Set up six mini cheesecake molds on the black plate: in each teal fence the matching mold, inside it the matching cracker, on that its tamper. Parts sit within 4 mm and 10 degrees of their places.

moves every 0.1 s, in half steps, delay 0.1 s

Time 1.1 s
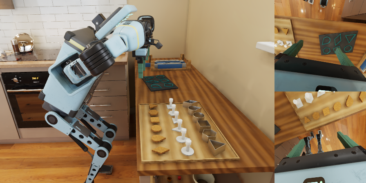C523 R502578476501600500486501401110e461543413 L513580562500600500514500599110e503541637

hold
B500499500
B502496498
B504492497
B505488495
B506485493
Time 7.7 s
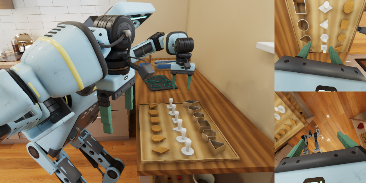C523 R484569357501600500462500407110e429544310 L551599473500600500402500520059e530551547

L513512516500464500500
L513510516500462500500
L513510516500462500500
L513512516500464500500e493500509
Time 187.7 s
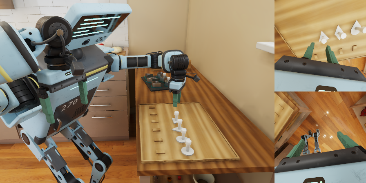C523 R447569368501600500450500414110e387544330 L544616460500600501451501413039e528578536

L499506486
L500504496
hold
hold
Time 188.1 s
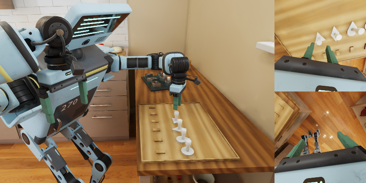C523 R447569368501600500450500414110e387544330 L544617457500600500451500413039e529579531

L500500500
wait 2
L501510504500500500494
L500524506
L500540506
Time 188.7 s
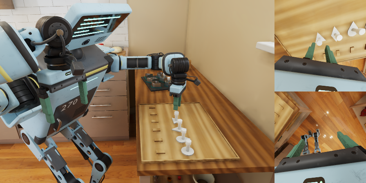C523 R447569368501600500450500414110e387544330 L544619458500600500451500413033e529580532

L501550504
L501544502
L500528500
L500514500
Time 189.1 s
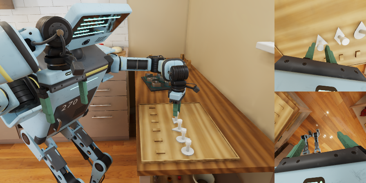C523 R447569368501600500450500414110e387544330 L544628458500600500451500413033e528584533

L500504500
hold
L500498500500500500479
hold
hold
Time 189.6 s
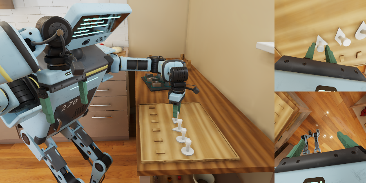C523 R447569368501600500450500414110e387544330 L544629458500600500451500413029e528584534

hold
hold
L499500498500500500491
hold
hold
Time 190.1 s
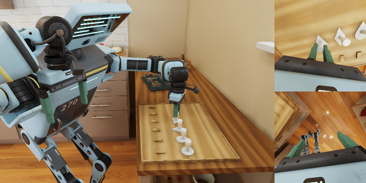C523 R447569368501600500450500414110e387544330 L544629458500600500451500413020e528584533

hold
L500486500
L501468502
L498438507
L498416516e501460508
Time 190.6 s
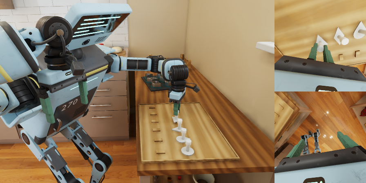C523 R447569368501600500450500414110e387544330 L544625458500600500451500413020e528583533

L494410539e494442535
L489422565e485448560
L483442588499498503500
L482462602
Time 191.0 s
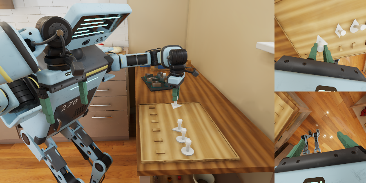C523 R447569368501600500450501414110e387544330 L543608467501600500451500413020e527573540

L480482609501496502500
L481492611
L480498613503496501500
L480500613500494500500
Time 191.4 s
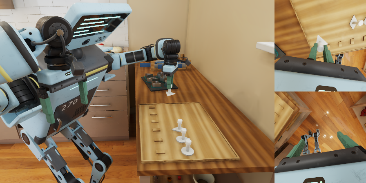C523 R447569368501600500450501414110e387544330 L539602489500600500453500412020e518572560

L479500611500494500500
L480500609501494502500
L481500611501494502500
L480500613502494499500
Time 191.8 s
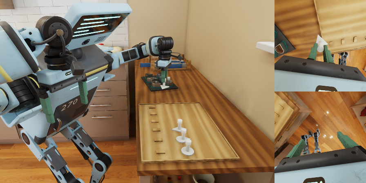C523 R447569369501600500450501414110e386544330 L534602514500600499457500410020e502572579

L479500611502496499500
L479500611501496502500e408504549
L481500611501494502500e408502540
L481500611500494500500e405488533
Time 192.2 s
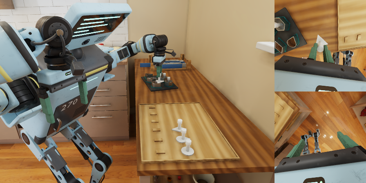C523 R447569368501600500450501414110e387544330 L530603541500600499460499408020e476572595

L480500613502494499500e401466526
L477500612502494499500e403450517
L479498611e413454508
L481498611502496499500e431472504
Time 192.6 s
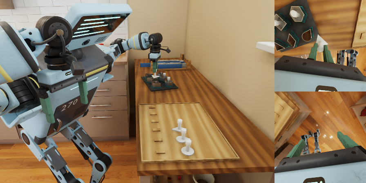C523 R447569369501600500450501414110e387544330 L526603562500600500464499407020e460566598

L480498613500494500500e439470498
L479500611500494500500e449472496
L479500611503496501500e463488498
L481500611503496501500
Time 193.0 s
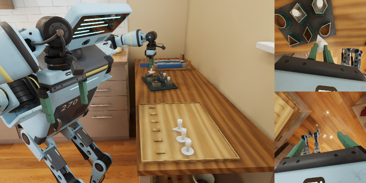C523 R447569368501600500450500414110e387544330 L522603586500600499468499405020e446559598

L479506611
L479510609502498499500
L481516600e496510501
L483522588
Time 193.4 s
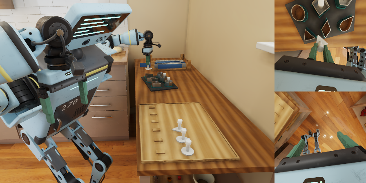C523 R447569368501600500450500414110e387544330 L517604610500600500469499405020e442559598

L490522562
L495516536
L497512514
L500510504
